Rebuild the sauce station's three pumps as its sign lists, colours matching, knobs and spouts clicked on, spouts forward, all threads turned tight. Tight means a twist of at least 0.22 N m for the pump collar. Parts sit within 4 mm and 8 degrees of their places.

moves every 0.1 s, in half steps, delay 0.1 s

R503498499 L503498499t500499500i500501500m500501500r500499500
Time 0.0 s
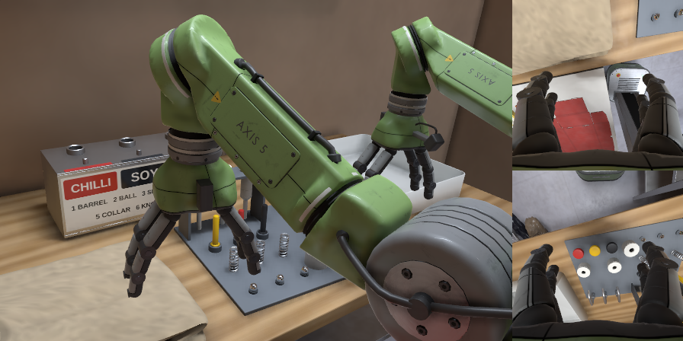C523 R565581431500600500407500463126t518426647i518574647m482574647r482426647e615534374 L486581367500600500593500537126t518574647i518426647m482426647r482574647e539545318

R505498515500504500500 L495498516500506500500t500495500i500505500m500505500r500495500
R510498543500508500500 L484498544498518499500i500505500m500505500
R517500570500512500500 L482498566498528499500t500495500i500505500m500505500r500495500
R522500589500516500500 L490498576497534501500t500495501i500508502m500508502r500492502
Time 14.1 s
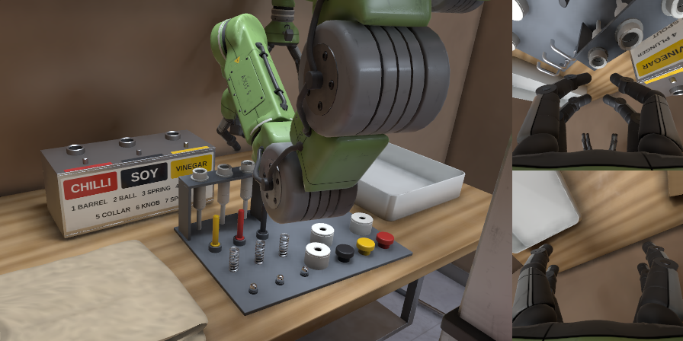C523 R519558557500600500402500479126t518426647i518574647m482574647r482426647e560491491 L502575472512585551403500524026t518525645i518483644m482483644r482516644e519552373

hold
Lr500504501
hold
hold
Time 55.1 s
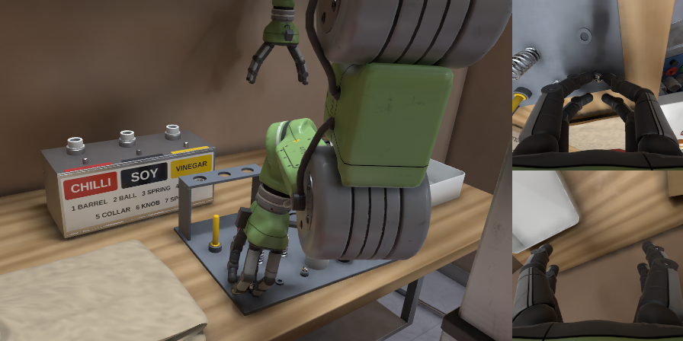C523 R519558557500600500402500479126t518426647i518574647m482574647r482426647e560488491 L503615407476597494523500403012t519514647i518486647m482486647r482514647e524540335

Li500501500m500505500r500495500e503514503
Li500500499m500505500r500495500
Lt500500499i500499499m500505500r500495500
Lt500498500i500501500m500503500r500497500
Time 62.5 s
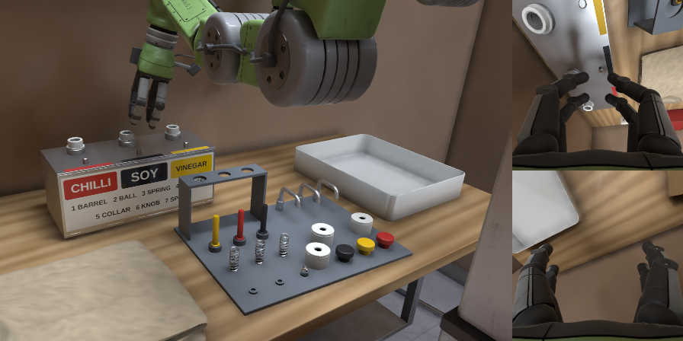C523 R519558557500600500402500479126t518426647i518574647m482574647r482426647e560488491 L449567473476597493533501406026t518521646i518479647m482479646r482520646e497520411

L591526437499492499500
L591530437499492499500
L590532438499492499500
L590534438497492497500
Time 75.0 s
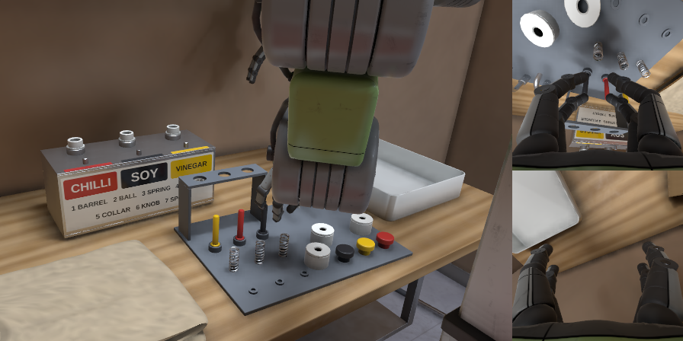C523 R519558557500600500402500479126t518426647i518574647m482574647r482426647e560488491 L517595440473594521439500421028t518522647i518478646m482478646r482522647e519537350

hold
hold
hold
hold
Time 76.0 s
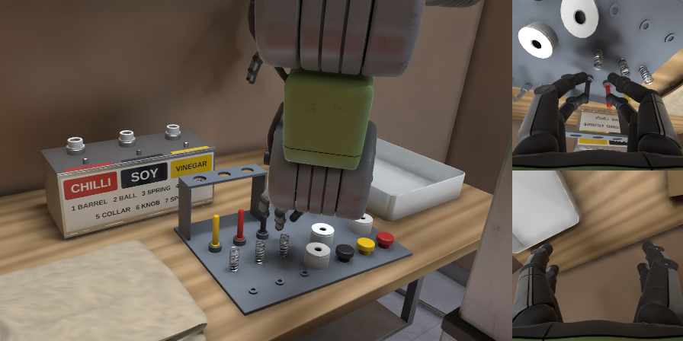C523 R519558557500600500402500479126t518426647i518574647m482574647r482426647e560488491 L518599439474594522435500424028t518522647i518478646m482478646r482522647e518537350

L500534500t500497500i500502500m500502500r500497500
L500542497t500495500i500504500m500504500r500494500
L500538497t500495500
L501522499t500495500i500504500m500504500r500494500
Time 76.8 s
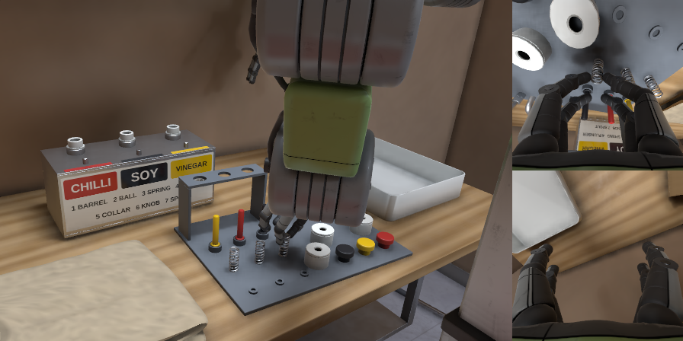C523 R519558557500600500402500479126t518426647i518574647m482574647r482426647e560488491 L518608440474594522435500424015t518514647i518483647m482484646r482512646e519540351

Lm500504501
Lt500498499i500502499m500499500
Lt500493497i500509497m500505497r500493497
L500500497t500489496i500515495m500511495r500487494
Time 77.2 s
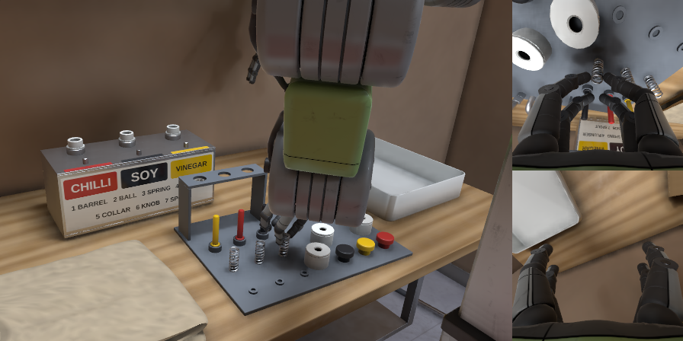C523 R519558557500600500402500479126t518426647i518574647m482574647r482426647e560488491 L518608440474594522435500424017t518515647i518482647m482488647r482510647e519540350

Lt500488495i500518493m500514493r500485492
Lm500511495
Lr500490496
L501484499
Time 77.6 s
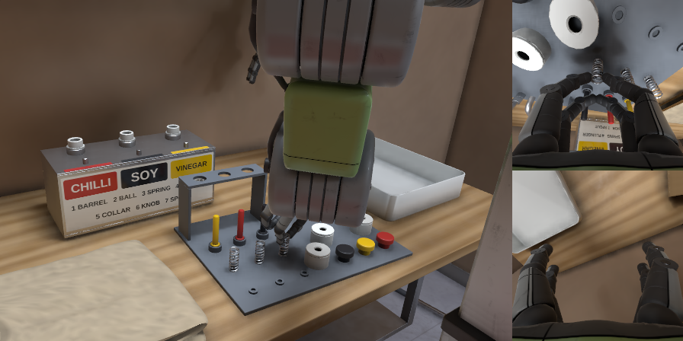C523 R519558557500600500402500479126t518426647i518574647m482574647r482426647e560488491 L518608439474594522435500424012t518513646i518485646m482492644r482504643e519540350

Re499498501 L499456499e501504499
L489430502500498500500
L470418506500494500500
L450416513500490500500
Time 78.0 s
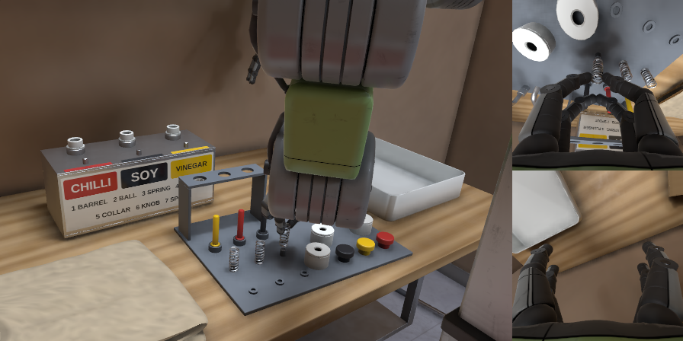C523 R519559557500600500402500479126t518426647i518574647m482574647r482426647e560488491 L517600440474594522436500424012t518513646i518485646m482492644r482504644e519540350

L433420518500488500500
L421426523499488501500
L412432525499486501500
L408440524500486500500
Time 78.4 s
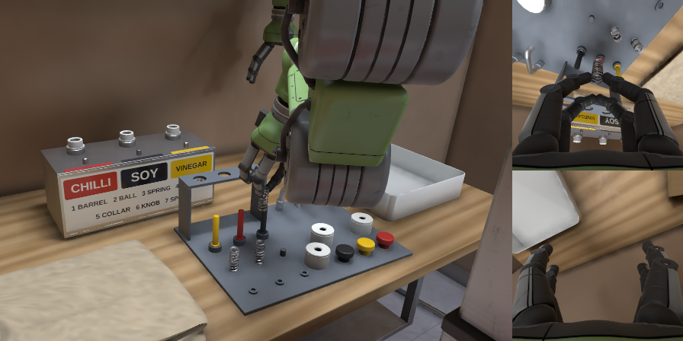C523 R519558557500600500402500479126t518426647i518574647m482574647r482426647e560488491 L506585443473594521441501420012t518513646i518485646m482492644r482504644e522536354

L407442525501486501500
L405446526500486503500
L402450526500486503500
L402454526501486501500
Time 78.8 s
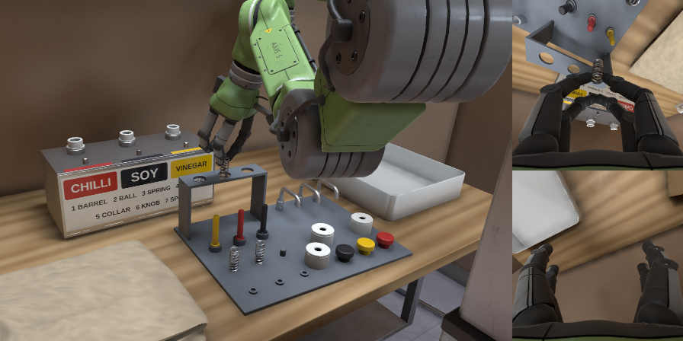C523 R519558557500600500402500479126t518426647i518574647m482574647r482426647e560488491 L484572449471594517450500413012t518513646i518485646m482492644r482504644e521534366

L401456528501486501500
L401458528501484501500
L398460527500484503500
L398466527500486503500
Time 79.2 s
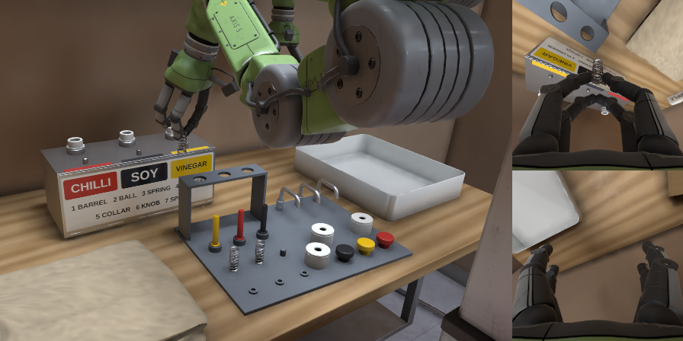C523 R519558557500600500402500479126t518426647i518574647m482574647r482426647e560488491 L466564454470594515458500409012t518513646i518485646m482492644r482504644e514530381

L397470529501486501500
L395472530501486501500
L395476530501486501500
L396484532501488501500
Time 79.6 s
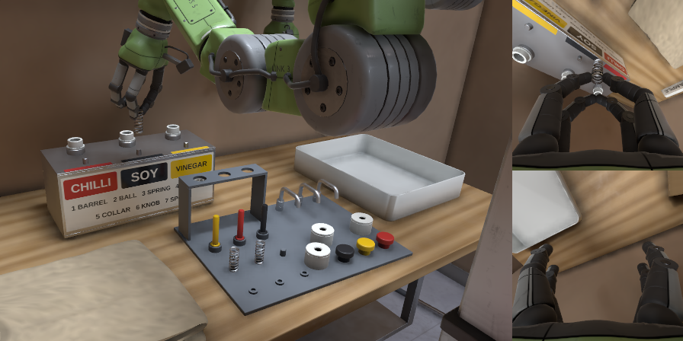C523 R519558557500600500402500479126t518426647i518574647m482574647r482426647e560488491 L444557460468594511468500405012t518513646i518485646m482492644r482504644e502523394

L395492530501488501500
L399504529501488501500
L409520528501490501500
L432534521503492503500
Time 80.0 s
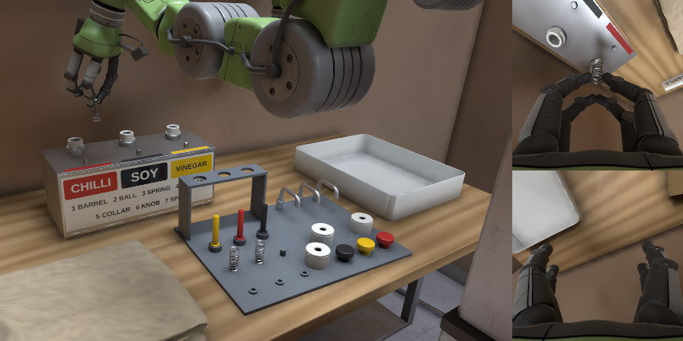C523 R519558557500600500402500479126t518426647i518574647m482574647r482426647e560488491 L419555467468594507478500402012t518513646i518485646m482492644r482504644e487516405

L461544514503494503500
L484540506500496503500
hold
L504504502
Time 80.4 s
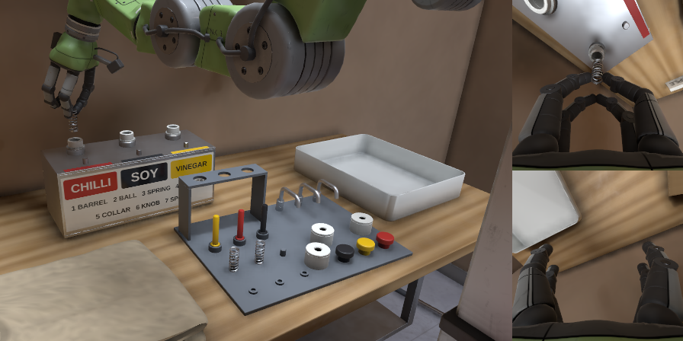C523 R519558557500600500402500479126t518426647i518574647m482574647r482426647e560488491 L408562470467594505483499402012t518513646i518485646m482492644r482504644e481514410

L504500499501500501500
hold
L501506499
L503518500
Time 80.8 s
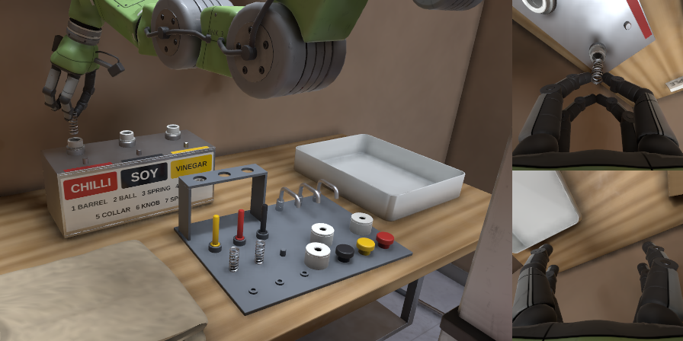C523 R519558557500600500402500479126t518426647i518574647m482574647r482426647e560488491 L408563471466594506483500401012t518513646i518485646m482492644r482504644e481515410

L503526500
L504528499
L501528499
L503534497
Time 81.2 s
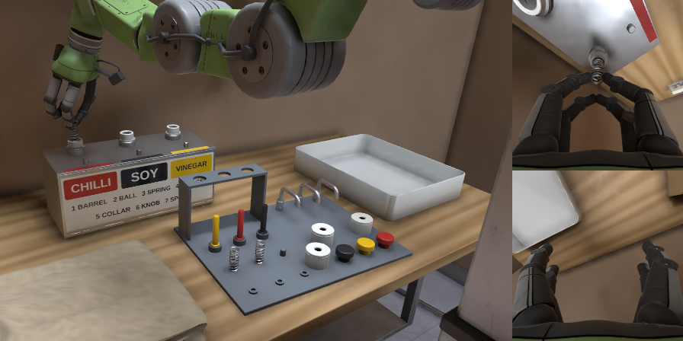C523 R519558557500600500402500479126t518426647i518574647m482574647r482426647e560488491 L408568471466594506483500401012t518513646i518485646m482492644r482504644e481517410

L503530497
L503516497
L501502499
hold
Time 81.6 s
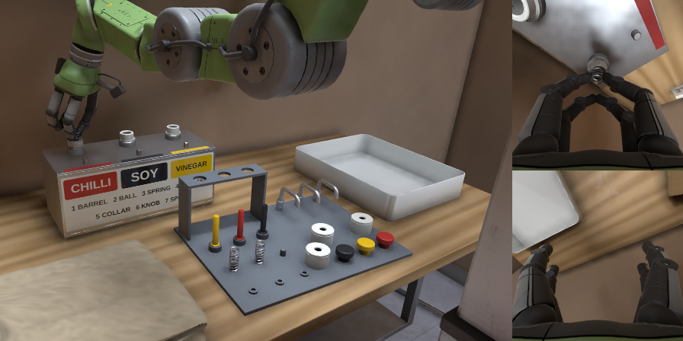C523 R519558557500600500402500479126t518426647i518574647m482574647r482426647e560488491 L408574471466594506483500401012t518513646i518485646m482492644r482504644e481519410

hold
Lt500494498i500508497m500505498r500495498
L501496499t500499500i500501500m500501500r500499500
Lt500501500i500499500m500499500r500501500
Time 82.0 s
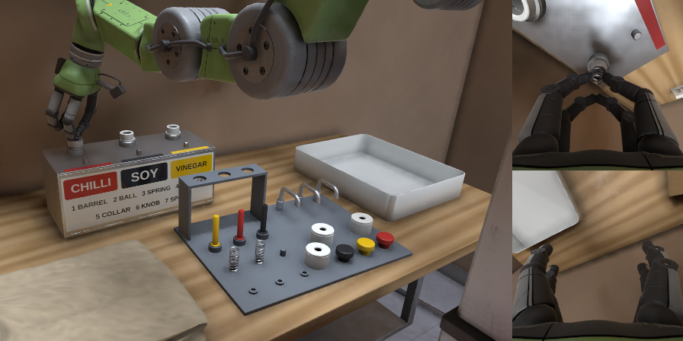C523 R519558557500600500402500479126t518426647i518574647m482574647r482426647e560488491 L408574471466594506483500401012t518513646i518485646m482492644r482504644e481519410

Lt500502500i500499500m500499500r500502500
Lt500502499i500498499m500498499r500502499
Lt500502500i500497500m500497500r500503500
L502498496t500506500i500493500m500491501r500513501
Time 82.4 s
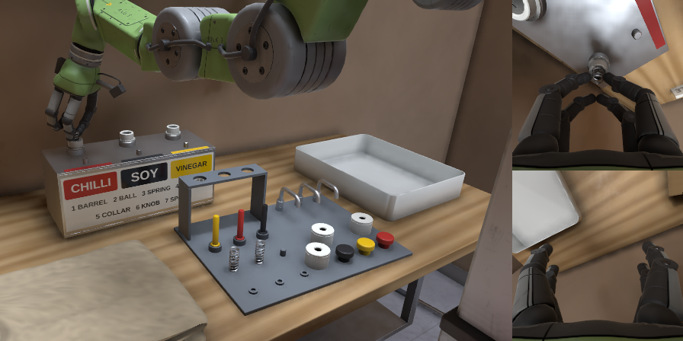C523 R519558557500600500402500479126t518426647i518574647m482574647r482426647e560488491 L408574471466594506483500401017t518515647i518483646m482490644r482506645e481519410

Li500495501m500491502r500514502
Li500498501m500492502r500512502
Lm500495501
Li500501500m500497501
